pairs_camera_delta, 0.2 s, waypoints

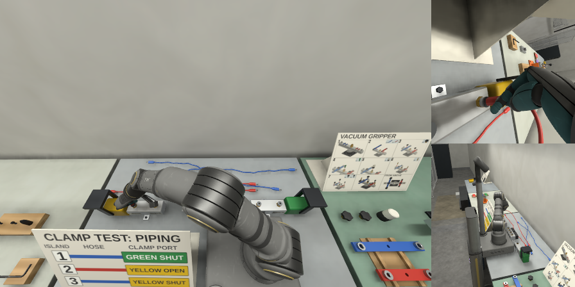R -349 242 590, -19 39 90, -86 38 -35, 0, tips 4 53 95, 19 17 90, 5 40 53. Base. Camera 701, 0 -66 -75

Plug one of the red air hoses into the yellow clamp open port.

position x=+0 y=+8 z=+5 rotation rx=-0.2 ry=+0.6 rz=-0.8 thumb thumb_x=+13 thumb_y=+20 thumb_z=-13 index index_x=+1 index_y=-3 index_z=-3 middle middle_x=+0 middle_y=-2 middle_z=+0
